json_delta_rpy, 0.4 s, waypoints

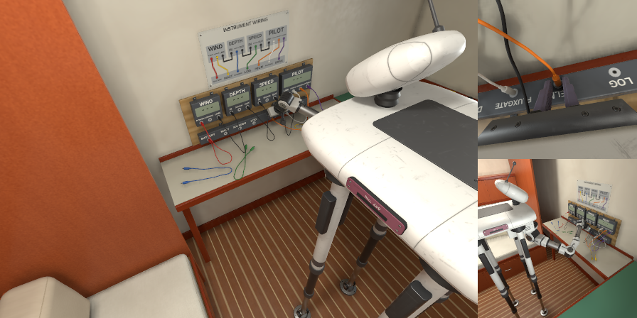R 875 -85 877, 62 0 -78, 0 100 0, 21. Base. Camera -185 524 1705, 69 -24 -68, -42 -90 -11

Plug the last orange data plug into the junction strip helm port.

{"arm": {"position": {"x": -13.6, "y": 0.4, "z": 12.4}, "rotation": {"roll": 0.0, "pitch": -0.4, "yaw": 0.0}, "grip": 0.22}, "base": {"forward": -0.3, "left": 0.0, "turn_left": 0.0}}
